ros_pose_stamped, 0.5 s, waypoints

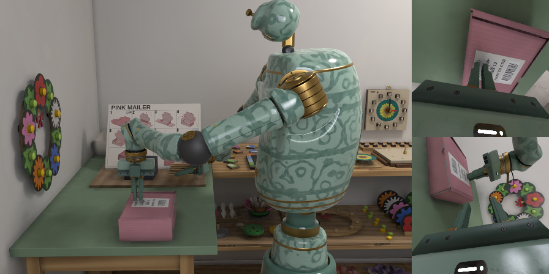R 416 -107 141, 75 65 -12, 17 -1 99, 45. L 533 46 89, 0 1 -100, -100 -1 0, 7. Base. Camera 315 1429 600, 0 -97 -22, -100 0 -1
right_pose: {position: {x: 0.4160, y: -0.1066, z: 0.1410}, orientation: {x: 0.354, y: 0.660, z: 0.618, w: 0.241}}
right_gripper: {position: 0.0451}
left_pose: {position: {x: 0.5327, y: 0.0463, z: 0.0891}, orientation: {x: -0.709, y: 0.705, z: 0.004, w: 0.001}}
left_gripper: {position: 0.0066}
base: {forward: 0.0000, left: 0.0000, turn_left: 0.000}

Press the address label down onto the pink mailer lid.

right_pose: {position: {x: 0.4224, y: -0.1495, z: 0.1542}, orientation: {x: 0.353, y: 0.659, z: 0.619, w: 0.242}}
right_gripper: {position: 0.0502}
left_pose: {position: {x: 0.5057, y: 0.0473, z: 0.0759}, orientation: {x: -0.709, y: 0.705, z: 0.004, w: 0.000}}
left_gripper: {position: 0.0083}
base: {forward: -0.0001, left: 0.0001, turn_left: 0.001}
